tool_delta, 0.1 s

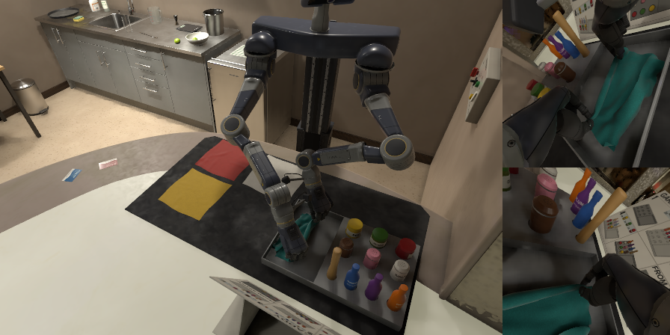R 117 953 594, 0 100 0, 45 0 -90, 0, tips 15 39 124, 17 52 125, 7 45 63, -10 43 55, -22 42 50. L 204 953 750, 0 100 0, -41 0 91, 0, tips 15 -38 123, 17 -52 124, 7 -45 63, -10 -43 56, -22 -42 51. Base. Camera 989, -3 67 74, 100 4 0

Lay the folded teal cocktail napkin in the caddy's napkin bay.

R506509505500500500500t501507498i501494498m500500500r500499501l500500500 L496493505500500500500t501494498i501505498m500500500r500500500l500500500 B500500500
